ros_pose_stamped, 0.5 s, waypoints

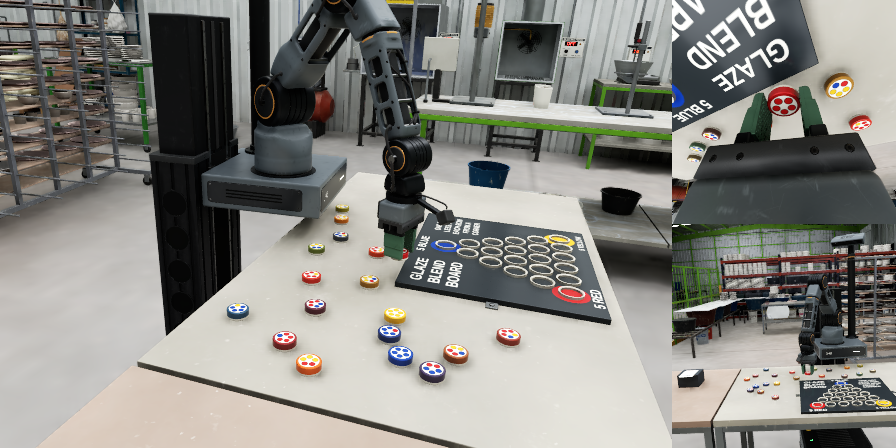R 374 -209 61, 0 0 -100, -38 -92 0, 36. Base. Camera 447 -1170 464, -20 92 -35, 97 22 4
pose: {position: {x: 0.3739, y: -0.2090, z: 0.0613}, orientation: {x: -0.981, y: 0.195, z: 0.001, w: 0.001}}
gripper: {position: 0.0362}
base: {forward: 0.0000, left: 0.0000, turn_left: 0.000}

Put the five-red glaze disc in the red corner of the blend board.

pose: {position: {x: 0.3730, y: -0.2087, z: 0.0612}, orientation: {x: -0.981, y: 0.195, z: 0.000, w: 0.001}}
gripper: {position: 0.0255}
base: {forward: 0.0699, left: -0.0025, turn_left: -0.074}
